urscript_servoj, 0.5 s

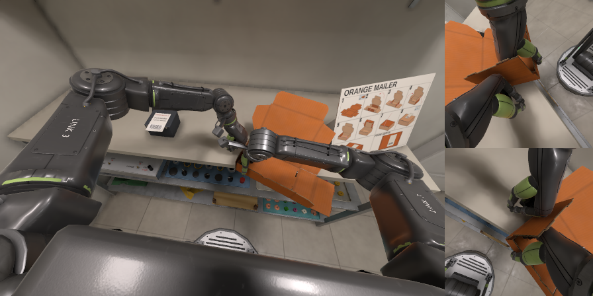R joints 66 27 -83 118 50 -94 89, 377 -37 893, -31 4 -95, 95 -4 -31, 49, tips 17 37 126, 17 104 124, 4 99 124, -13 106 122, -28 104 102. L joints 92 21 -109 86 106 -55 -33, 463 27 904, 0 29 -96, 5 96 29, 0, tips 15 -39 124, 18 -50 125, 6 -44 68, -9 -40 61, -21 -40 55. Torso joints 447. Base. Head 8 54. Camera 95 10 1407, 59 8 -81, 14 -99 0
servoj([1.1487, 0.4784, -1.4496, 2.0516, 0.8746, -1.6413, 1.5576]) # right
rq_move(124) # right
set_thumb([0.017, 0.037, 0.126]) # right
set_index([0.017, 0.104, 0.124]) # right
set_middle([0.004, 0.099, 0.124]) # right
set_ring([-0.013, 0.106, 0.122]) # right
set_little([-0.028, 0.104, 0.102]) # right
servoj([1.6141, 0.3589, -1.9072, 1.5074, 1.8416, -0.9550, -0.5795]) # left
rq_move(255) # left
set_thumb([0.015, -0.039, 0.124]) # left
set_index([0.018, -0.050, 0.125]) # left
set_middle([0.006, -0.044, 0.068]) # left
set_ring([-0.009, -0.040, 0.061]) # left
set_little([-0.021, -0.040, 0.055]) # left
set_torso([0.447])
set_base([0.000, 0.000, 0.0000])
set_head([0.1406, 0.9353])

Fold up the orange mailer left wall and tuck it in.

servoj([1.1686, 0.4403, -1.4595, 2.0180, 0.8993, -1.6456, 1.5037]) # right
rq_move(128) # right
set_thumb([0.015, 0.040, 0.124]) # right
set_index([0.018, 0.105, 0.124]) # right
set_middle([0.004, 0.101, 0.124]) # right
set_ring([-0.013, 0.107, 0.122]) # right
servoj([1.6353, 0.2921, -1.9482, 1.4975, 1.8053, -0.9947, -0.5191]) # left
set_thumb([0.014, -0.045, 0.122]) # left
set_index([0.018, -0.048, 0.124]) # left
set_middle([0.006, -0.044, 0.070]) # left
set_ring([-0.010, -0.040, 0.062]) # left
set_little([-0.021, -0.040, 0.056]) # left
set_base([0.000, 0.000, 0.0002])
